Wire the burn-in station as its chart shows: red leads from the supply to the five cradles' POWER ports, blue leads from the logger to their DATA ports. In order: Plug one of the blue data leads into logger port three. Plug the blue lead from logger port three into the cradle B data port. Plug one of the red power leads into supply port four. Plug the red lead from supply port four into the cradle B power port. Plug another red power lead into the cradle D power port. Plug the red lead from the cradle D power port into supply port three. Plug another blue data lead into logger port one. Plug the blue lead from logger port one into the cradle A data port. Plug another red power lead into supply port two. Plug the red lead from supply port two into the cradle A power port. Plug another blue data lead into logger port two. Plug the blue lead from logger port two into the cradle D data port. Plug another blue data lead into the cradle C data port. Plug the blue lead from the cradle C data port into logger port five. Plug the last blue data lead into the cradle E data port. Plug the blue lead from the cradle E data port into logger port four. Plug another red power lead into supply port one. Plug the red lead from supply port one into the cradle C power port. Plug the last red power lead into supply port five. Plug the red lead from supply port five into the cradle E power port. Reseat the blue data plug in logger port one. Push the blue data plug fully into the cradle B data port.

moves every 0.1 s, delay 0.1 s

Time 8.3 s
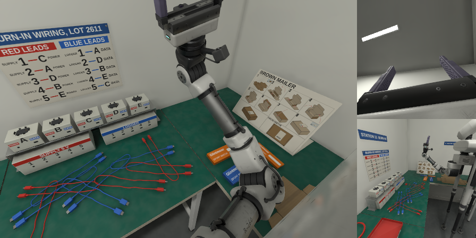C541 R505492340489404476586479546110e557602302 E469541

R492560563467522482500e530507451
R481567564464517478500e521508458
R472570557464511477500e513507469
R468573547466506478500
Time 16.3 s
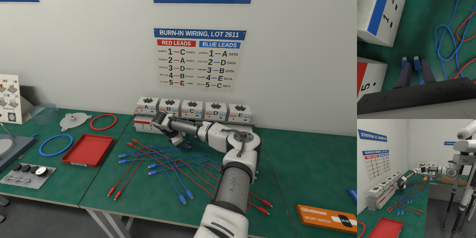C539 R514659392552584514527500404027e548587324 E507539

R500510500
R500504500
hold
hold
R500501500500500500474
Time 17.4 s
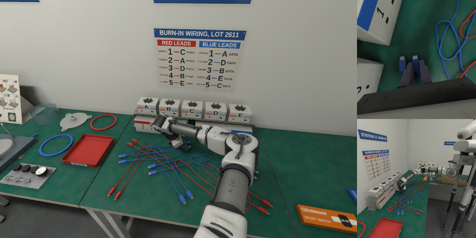C539 R514662392552584514526500404016e547589325 E507539

hold
R500488499
R500472498e506483498
R501455497500499500500e507473498
R505448496500496500500
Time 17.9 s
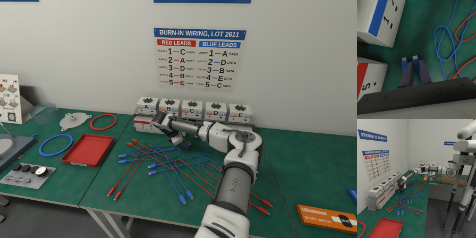C539 R514655391552584515527500404016e548586324 E507539

R517448495501488499500
R531454494501478499500e540467470
R544469494500469499500e552472455
R551485494500463499500e557481442
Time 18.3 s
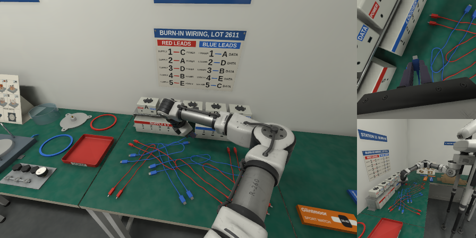C539 R523635389548583527548501412016e559574317 E507539

R555496494501460499500e556489432
R555500495501459499500e549497429
R555502499501459499500e539504432
R553507506502462500500e527507444
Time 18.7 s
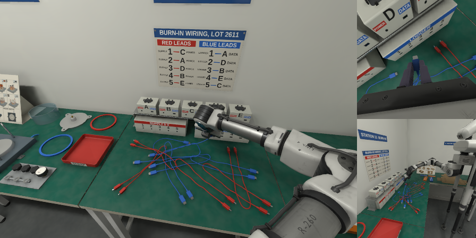C539 R545633387526583549588500453016e581568290 E507539

R541517519502472500500
R526526531501484500500
R511536527500493499500
R504540516e495524515
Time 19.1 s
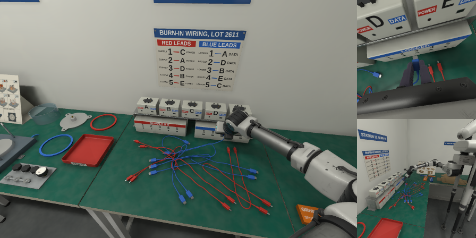C539 R560641395507582556599501486016e588574278 E507539

R500535506
R499526502500500500500
R499515500
hold
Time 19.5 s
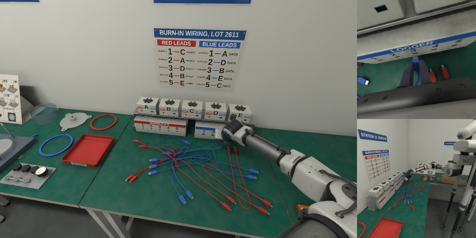C539 R561654398507582557599500487016e586583282 E507539

hold
hold
R501501503497502500500
R502502506495503500500
R502501509496502500500
